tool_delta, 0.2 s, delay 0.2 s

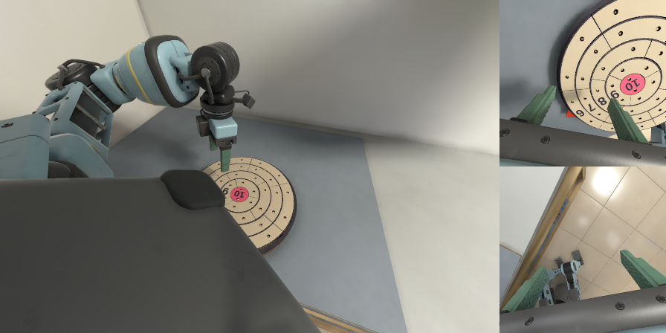R 376 230 -201, 0 100 0, 47 0 -88, 110. L -82 303 322, -11 99 -6, 44 -1 -90, 80. Base. Head 52 47. Camera 411, 0 73 68, 100 0 0

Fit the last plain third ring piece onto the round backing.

R500500500 L491405475501510500500 B500500500
